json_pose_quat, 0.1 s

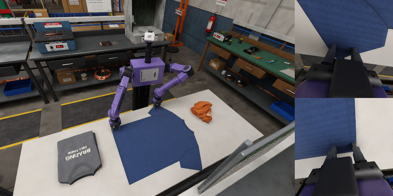R 501 -422 834, 1 0 -100, 13 -99 0, 50. L 335 35 834, 1 0 -100, 13 -99 0, 50. Base. Camera 1279 -454 1909, -69 27 -67, 31 95 7
{"right": {"position": [0.501, -0.422, 0.834], "rotation": [0.000, 0.998, 0.065, 0.003], "gripper": 0.050}, "left": {"position": [0.335, 0.035, 0.834], "rotation": [0.001, 0.998, 0.064, 0.003], "gripper": 0.050}, "base": [0.000, 0.000, 0.000]}

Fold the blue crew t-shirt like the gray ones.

{"right": {"position": [0.501, -0.421, 0.825], "rotation": [-0.003, 0.998, 0.065, 0.000]}, "left": {"position": [0.336, 0.036, 0.827], "rotation": [-0.001, 0.998, 0.064, 0.001]}, "base": [0.000, 0.000, 0.001]}
